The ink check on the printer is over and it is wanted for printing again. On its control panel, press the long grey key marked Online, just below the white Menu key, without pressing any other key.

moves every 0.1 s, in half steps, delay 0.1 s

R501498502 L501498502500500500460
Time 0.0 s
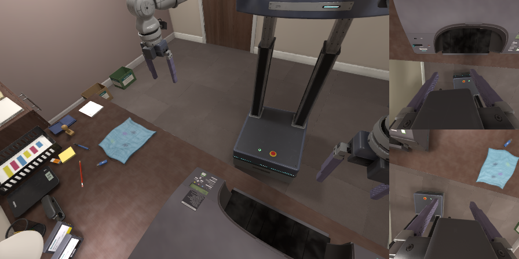C550 R458601401500600500410500544080e478538417 L565601290500600501410500544080e576538312

L491498505498500501460
L475498510495500503460
L453496518488502507500
L432496526483502510460
L412492535479502512460
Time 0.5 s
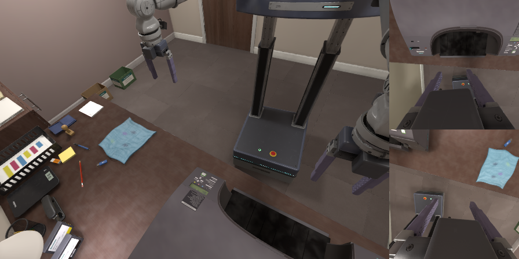C550 R458601401500600500410500544080e478538417 L558600292497600495411499545057e573538316

L400490539476504511460
L395486542475504512460
L392482541474504515466
L392480544474504515500
L393476543474504515500
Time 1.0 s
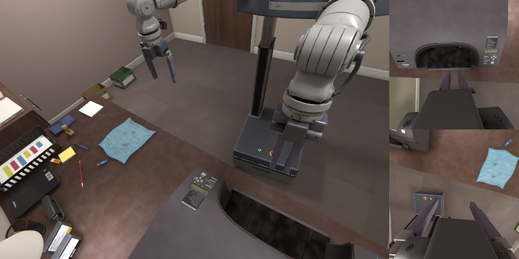C550 R458601401500600500410500544080e478538417 L530597303485595473412500548007e554538339

L393474546474504515500
L393470546474502515500
L399470545476502514500
L405468543477504513500
L424472537481504511500
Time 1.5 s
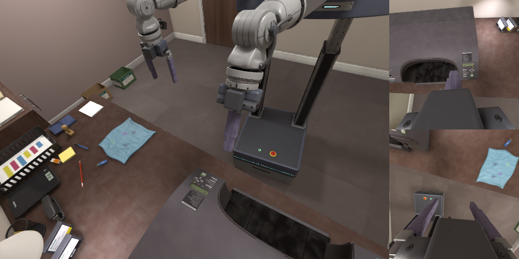C550 R458601401500600500410500544080e478538417 L503591314474585454413500550000e538538359

L445478529486502508500
L469486518491500505500
L488492507
hold
hold
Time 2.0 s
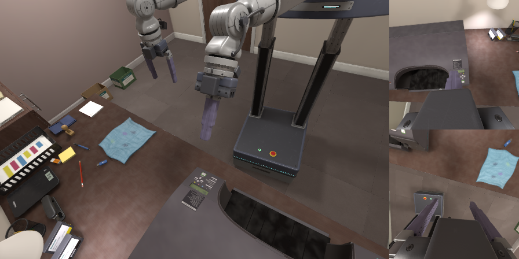C550 R458601401500600500410500544080e478538417 L495588318471580448414501550000e533538366

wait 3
L504498500
hold
L504498500
hold
hold
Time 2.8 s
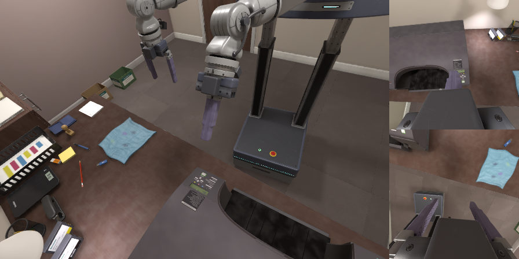C550 R458601401500600500410500544080e478538417 L495588317470580448414500550000e534538366

hold
R502500499 L502500499
R502508499e500510500 L503508501e502510499
R503520501e500522500 L503520501e502522499
R503532501e501534502 L503532501e502534499
R503544501e500542500 L500542500e501542497
R502552499e500548500 L500552500e499548494
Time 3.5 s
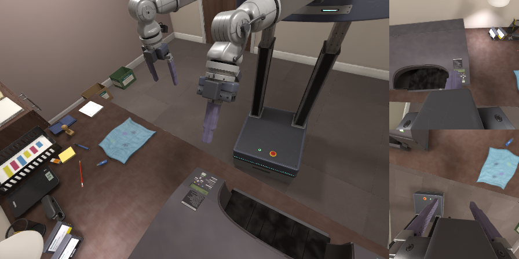C550 R458604401500600500410500544080e478542417 L496592317470580448414500550000e534542366

R502558499e500548500 L502558499e498548492
R500558500e500548500 L503556501e499548494
R501558502e500548500 L503556501e500548496
R503558501e501548502 L501554502e501548497
R503560501e500548500 L503554501e501548497
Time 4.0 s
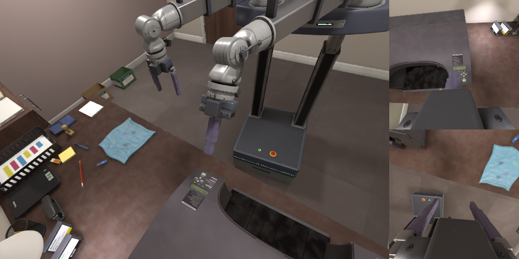C550 R458618401500600500410500544080e478557417 L496607317471582450414500550000e533557365

R502560499e500548500 L503554501e501548497
R503560501e500548500 L503554501e502548499
R503558501e500548500 L500552500e502548499
R503560501e500548500 L500554500e501548497
R500558500e500548500 L501552502e502548499
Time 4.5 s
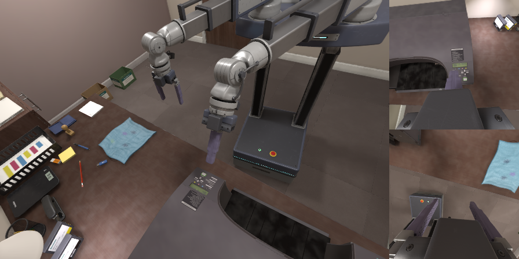C550 R458629401500600500410500544080e478567417 L496618317471582450414500550000e533567365

R500558500e500548500 L503552501e502548499
R500558500e500548500 L503552501e502548499
R503558501e500548500 L502552499e502548499
R503558501e500548500 L503552501e502548499
R503556501e500548500 L503552501e502548499
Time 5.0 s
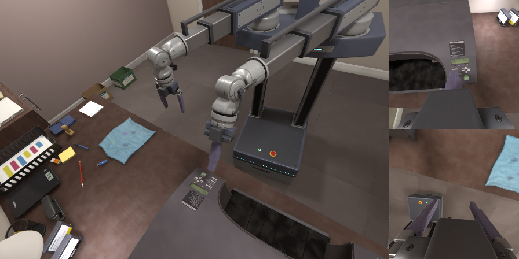C550 R458643401500600500410500544080e478582417 L496631317471581450414500550000e533582365

R502550499e500548500 L501546502e504548502
R502540499e500542500 L500536500e505542504
R502526499e500528500 L500522500e504528502
hold
L503498501
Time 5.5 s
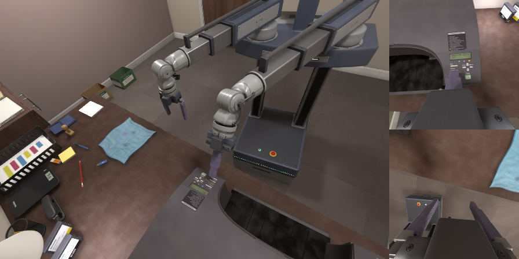C550 R458653400500600500410500544080e478590416 L495641317470580448414500550000e534590366

R501496502
hold
hold
hold
L498504497504502500500
L496510493510502497500
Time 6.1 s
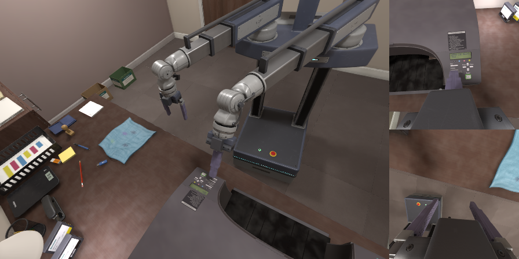C550 R458653401500600500410500544080e478590417 L495641317470581449414500551000e534590365

L497516490515500494500
L495520491516500491500
L495518491516500491500
L498516492514500492500
L499512494512500493500
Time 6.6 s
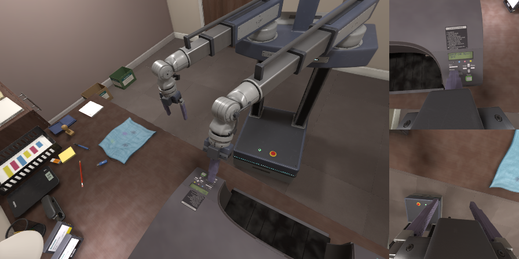C550 R458653401500600500410500544080e478590417 L494646315476588460414499551000e528590357

L500508496509500495500
L501504497507500496500
L502502499
L502502499503500498500
L501502497503500498500
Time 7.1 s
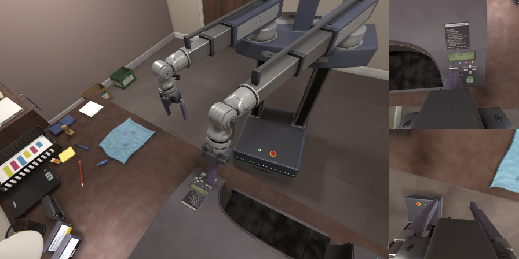C550 R458653401500600500410500544080e478590417 L494647314479591465414499551000e526590353

L498502497505500497500
L498504497
L498504497503500498500
hold
hold
L502496499495500503500
